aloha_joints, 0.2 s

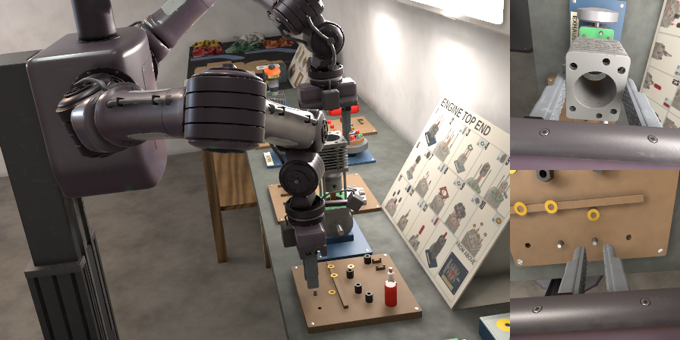R joints 107 50 -124 121 -66 -2 -23, 389 -211 43, 1 0 -100, 1 -100 0, 18. L joints 128 8 -117 92 -67 37 84, 476 3 224, 0 0 -100, 100 1 0, 57. Torso joints 752. Base. Camera 278 -1108 630, 3 93 -38, 99 -8 -11
[2.238, 0.140, -2.048, 1.613, -1.169, 0.638, 1.458, 0.52, 1.871, 0.875, -2.172, 2.117, -1.157, -0.033, -0.405, 0.16, 0.752, 0.000, 0.000, 0.000]

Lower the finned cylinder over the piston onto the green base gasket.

[2.213, 0.143, -2.051, 1.624, -1.157, 0.608, 1.469, 0.43, 1.871, 0.876, -2.172, 2.118, -1.157, -0.033, -0.405, 0.16, 0.752, 0.000, 0.000, 0.000]
